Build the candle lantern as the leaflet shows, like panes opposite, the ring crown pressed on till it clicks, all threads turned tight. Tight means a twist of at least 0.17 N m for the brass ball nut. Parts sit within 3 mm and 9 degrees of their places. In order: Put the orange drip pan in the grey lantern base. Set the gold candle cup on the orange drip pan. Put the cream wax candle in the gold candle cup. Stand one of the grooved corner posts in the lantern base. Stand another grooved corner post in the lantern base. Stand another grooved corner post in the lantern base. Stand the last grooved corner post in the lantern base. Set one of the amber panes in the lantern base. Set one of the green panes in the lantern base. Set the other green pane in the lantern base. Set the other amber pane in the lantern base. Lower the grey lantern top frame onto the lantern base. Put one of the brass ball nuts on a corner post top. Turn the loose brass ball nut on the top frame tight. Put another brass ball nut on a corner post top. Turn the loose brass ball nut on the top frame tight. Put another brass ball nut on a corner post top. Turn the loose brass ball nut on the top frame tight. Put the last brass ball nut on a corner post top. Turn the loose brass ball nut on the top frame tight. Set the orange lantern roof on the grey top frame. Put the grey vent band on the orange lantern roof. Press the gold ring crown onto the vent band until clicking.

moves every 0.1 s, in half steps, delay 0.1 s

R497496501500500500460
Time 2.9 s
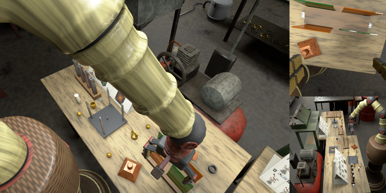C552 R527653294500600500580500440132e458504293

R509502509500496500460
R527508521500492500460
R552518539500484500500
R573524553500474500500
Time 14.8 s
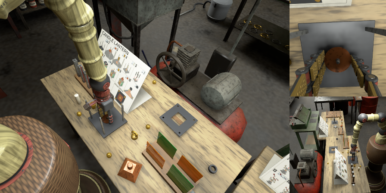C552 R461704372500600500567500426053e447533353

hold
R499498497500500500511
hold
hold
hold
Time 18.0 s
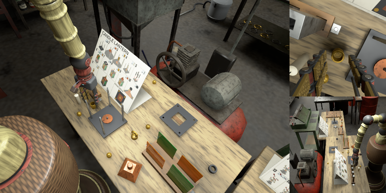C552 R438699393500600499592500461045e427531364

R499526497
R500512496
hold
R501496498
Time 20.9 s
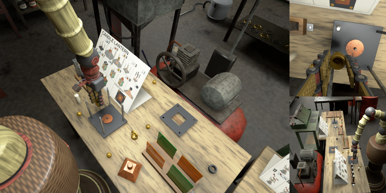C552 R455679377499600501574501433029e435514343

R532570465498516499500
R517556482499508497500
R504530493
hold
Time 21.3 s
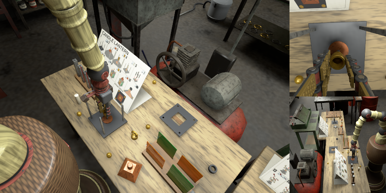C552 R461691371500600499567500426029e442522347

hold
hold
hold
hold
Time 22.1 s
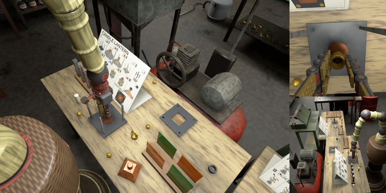C552 R461692371500600500567500426029e442523347

hold
R501498498
R501502498502500501500
R503506499
R501508498
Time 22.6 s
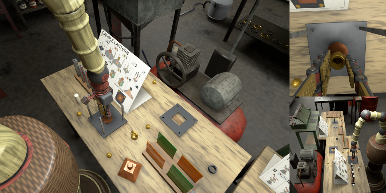C552 R461693371500600500567500426029e443523348

R501506498
R499506497
R499506497
R499508497
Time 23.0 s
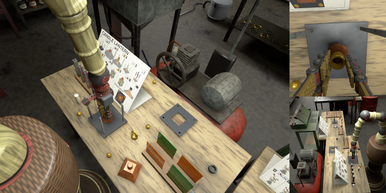C552 R462695372500600500567500426029e444525349

R501506498
R501506498
R501504498
hold
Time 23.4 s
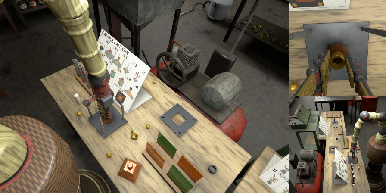C552 R462697372500600500567500426029e445527350

R499496497
hold
hold
R501496498
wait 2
R501498498500500500511
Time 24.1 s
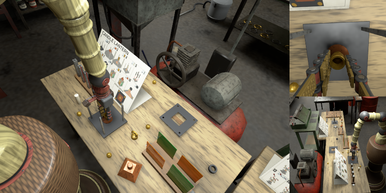C552 R462697372500600500567500426029e445527350

hold
hold
hold
R499496497
R499496497
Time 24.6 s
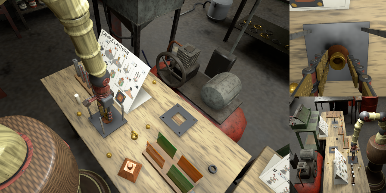C552 R462697372500600500567500426040e445527350

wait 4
R499496497
hold
hold
hold
R499474497
R499448497502500501497
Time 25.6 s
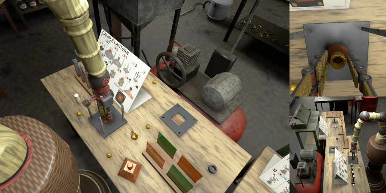C552 R461697372500600500567500426040e444526349

R494418503
R483404507
R475394514
R467394519
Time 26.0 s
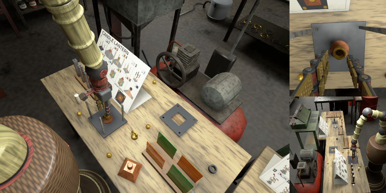C552 R459680373500600501567501426037e435512340

R464396524
R458404527
R440434536
R422470549497500501500
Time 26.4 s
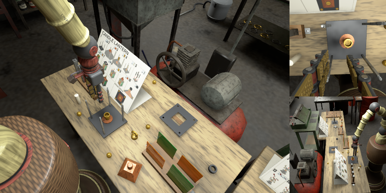C552 R451661378500600501567501426037e422500332

R414510554
R415536556
R420556548
R426564544
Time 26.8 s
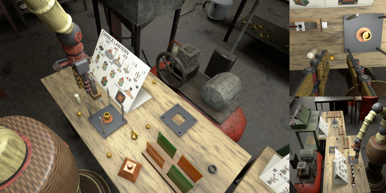C552 R435664389501600499567499426037e416504342

R431570540
R434568537
R447556531502500501500
R462540520
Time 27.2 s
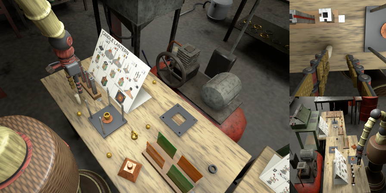C552 R421677398500600499567499426037e411514356

R479520509
R493506501
hold
hold
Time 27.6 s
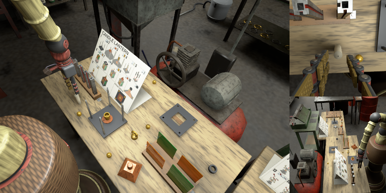C552 R417682400500600500567500426037e410516358

hold
R497516496
R496538495
R497558494
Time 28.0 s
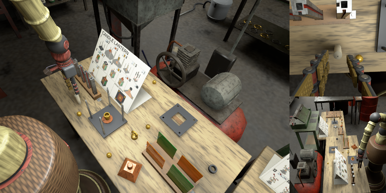C552 R417684400500600500567500426037e410519361

R499562497
R500554496
R499536497
R500516496
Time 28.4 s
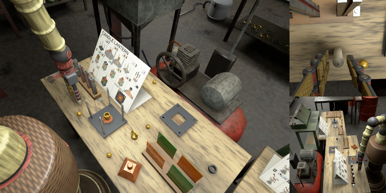C552 R417696400500600499567500426037e411528367

hold
hold
R499496497500500500480
hold
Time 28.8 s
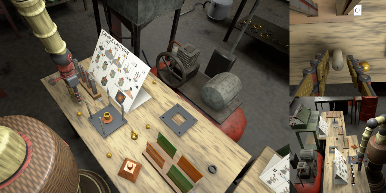C552 R417698399500600500567500426037e411529368

R501498498
R501498498
hold
hold
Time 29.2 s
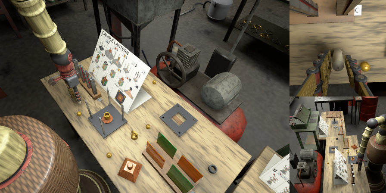C552 R417698400500600500567500426021e411529368

R499496497500500500495
hold
hold
hold
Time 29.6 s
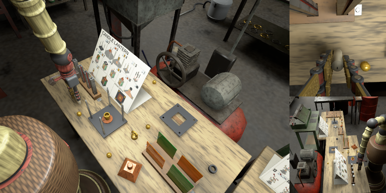C552 R416698400500600499567500426020e411529368

R503478495
R508456493
R521432486
R535420473
R548414467
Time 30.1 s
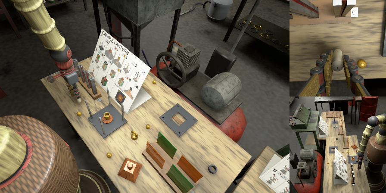C552 R419689398500600500567500426020e413519360

R557416462500500500500
R561418463
R562420461
R566422458
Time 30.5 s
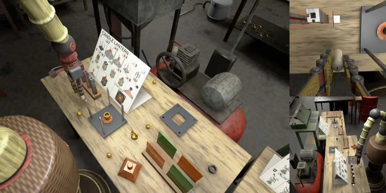C552 R431672391499600501567501426020e417507345

R569430453
R577448451
R581472446
R580510448
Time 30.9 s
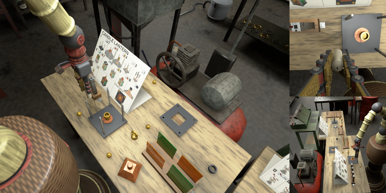C552 R445660382499600501567501426020e422500333

R573546453
R559572462
R546580470
R527570480
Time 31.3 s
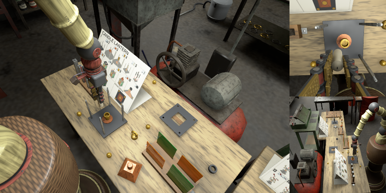C552 R459670373499600500567500426020e433508337

R512552486501500498500
R504526493
hold
hold
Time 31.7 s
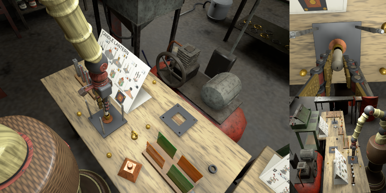C552 R461679371500600500567500426020e437513340

hold
hold
hold
hold
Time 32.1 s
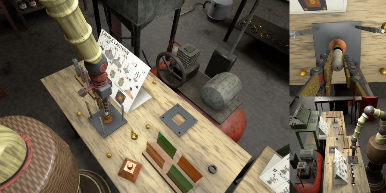C552 R461679371500600500567500426020e437513340

R501502498502500501500
R501506498503500504500
R501508498
R501508498
